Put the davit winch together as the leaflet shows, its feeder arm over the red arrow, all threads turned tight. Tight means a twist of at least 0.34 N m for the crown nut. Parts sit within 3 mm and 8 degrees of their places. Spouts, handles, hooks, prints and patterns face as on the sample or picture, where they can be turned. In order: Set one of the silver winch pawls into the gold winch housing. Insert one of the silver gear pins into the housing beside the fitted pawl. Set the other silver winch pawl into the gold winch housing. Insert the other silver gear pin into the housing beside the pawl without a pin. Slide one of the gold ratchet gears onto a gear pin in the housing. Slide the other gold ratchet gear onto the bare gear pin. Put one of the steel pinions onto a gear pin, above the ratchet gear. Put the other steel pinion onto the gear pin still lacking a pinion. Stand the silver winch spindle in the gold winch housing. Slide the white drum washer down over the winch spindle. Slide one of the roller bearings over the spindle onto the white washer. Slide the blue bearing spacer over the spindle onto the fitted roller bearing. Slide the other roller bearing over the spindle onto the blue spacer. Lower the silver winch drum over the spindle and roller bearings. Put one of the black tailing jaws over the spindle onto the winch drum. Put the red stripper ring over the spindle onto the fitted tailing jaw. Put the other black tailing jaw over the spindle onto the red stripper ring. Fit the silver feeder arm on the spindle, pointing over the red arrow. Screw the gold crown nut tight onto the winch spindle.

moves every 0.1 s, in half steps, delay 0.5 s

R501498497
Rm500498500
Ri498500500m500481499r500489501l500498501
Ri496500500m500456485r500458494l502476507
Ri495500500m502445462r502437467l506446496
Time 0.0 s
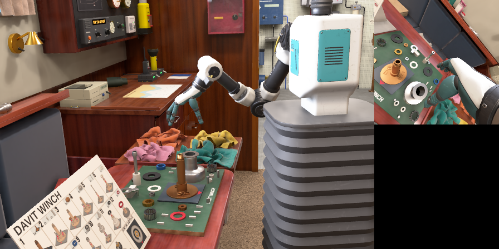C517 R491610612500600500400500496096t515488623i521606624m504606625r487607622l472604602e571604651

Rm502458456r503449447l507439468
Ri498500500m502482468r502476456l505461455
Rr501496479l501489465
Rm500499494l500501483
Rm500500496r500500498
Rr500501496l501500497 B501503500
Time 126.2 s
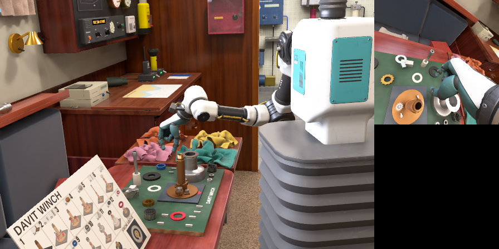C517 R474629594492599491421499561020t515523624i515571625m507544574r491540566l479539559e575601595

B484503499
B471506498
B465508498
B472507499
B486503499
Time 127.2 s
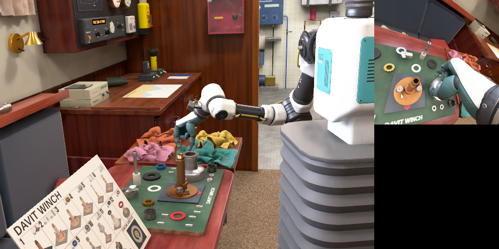C517 R491627592490599491422498562020t515523624i515571625m507544574r491540566l479539559e590601593

hold
hold
hold
hold
hold
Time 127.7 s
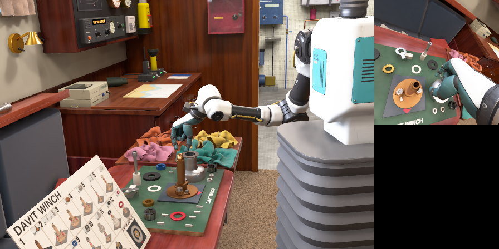C517 R487629593491599491422499562020t515523624i515571625m507544574r491540566l479539559e589601593

R491496499
R479494502502498499500
R456490508502496499500
R434486513504494498500
R412484517506492498500
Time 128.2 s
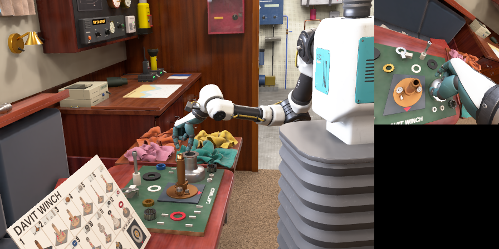C517 R488629593491599491422499562020t515523624i515571625m507544574r491540566l479539559e590601593

R398482521509488496500
R392482521511486495500
R390486522512486497500
R392492521510486498500
R403498521508488499500
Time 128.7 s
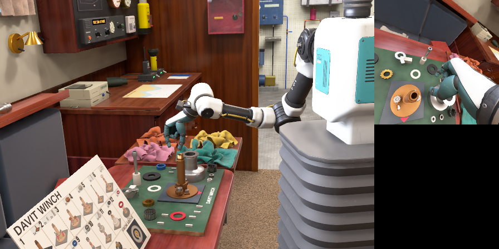C517 R473626596493600493419499558020t515523624i515571625m507544574r491540566l479539559e576604586

R423506517506492500500
R446514512506496500500
R472516505
R490512502
R500506500501500502500
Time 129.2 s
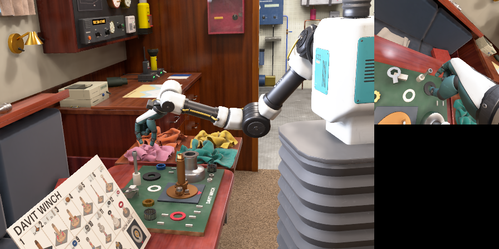C517 R449625602497600499413498549020t515523624i515571625m507544574r491540566l479539559e548598574

hold
hold
hold
hold
hold
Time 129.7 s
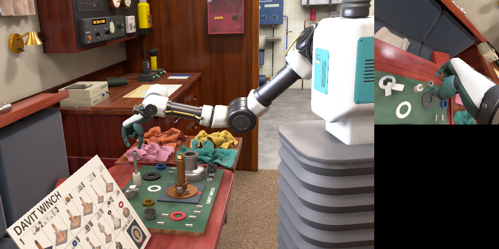C517 R441629604498600502412497547020t515523624i515571625m507544574r491540566l479539559e540594570

R506494498
hold
hold
hold
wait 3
R504502498
